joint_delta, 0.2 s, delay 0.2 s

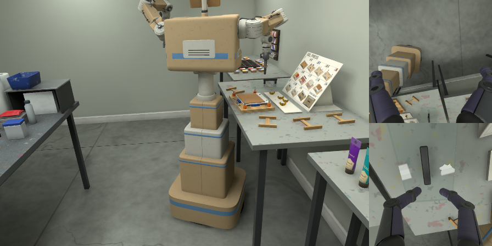R joints 102 28 -126 74 -63 18 -48, 469 -319 928, 0 0 -100, -100 -9 0, 38, tips 0 -28 146, 0 27 146. L joints 142 44 -140 90 -81 34 -46, 391 430 1130, 0 0 -100, 98 18 0, 126, tips 0 101 127, 0 -103 129. Torso joints 560. Base. Camera -1598 -488 1412, 85 35 -40, 35 -93 -6

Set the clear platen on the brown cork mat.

R459506492393508522338501t500500500i500500500 L501500500501500500500500t500501499i500500500 B500500500
